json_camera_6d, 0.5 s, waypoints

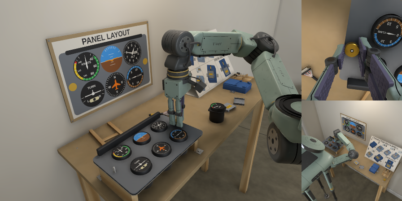R 92 59 666, 7 89 45, -54 41 -73, 24. Base. Camera 459, -7 -89 -45
{"arm": {"position": [0.092, 0.059, 0.666], "rotation": [0.837, 0.191, -0.513, -0.543, 0.413, -0.731], "gripper": 0.024}, "base": [0.000, 0.000, 0.000]}

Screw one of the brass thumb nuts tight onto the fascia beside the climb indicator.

{"arm": {"position": [0.093, 0.059, 0.665], "rotation": [-0.192, 0.456, -0.869, -0.979, -0.022, 0.205], "gripper": 0.018}, "base": [0.000, 0.000, 0.000]}
